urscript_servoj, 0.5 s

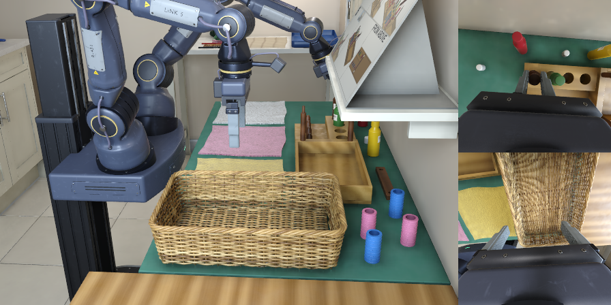R joints 6 7 -10 91 -19 77 -12, 400 -383 230, 0 0 -100, 0 -100 0, 110. L joints -4 40 -7 74 -21 42 8, 661 248 130, 42 0 -91, 0 -100 0, 24. Torso joints 480. Base. Camera 523 -1398 611, -13 91 -39, 99 12 -4
servoj([0.1000, 0.1224, -0.1712, 1.5948, -0.3247, 1.3422, -0.2081]) # right
rq_move(0) # right
servoj([-0.0653, 0.7066, -0.1159, 1.2851, -0.3646, 0.7249, 0.1360]) # left
rq_move(201) # left
set_torso([0.480])
set_base([0.000, 0.000, 0.0000])

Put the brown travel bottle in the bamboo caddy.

servoj([-0.0568, 0.7282, -0.1223, 1.3086, -0.3690, 0.6779, 0.1424]) # left
rq_move(212) # left
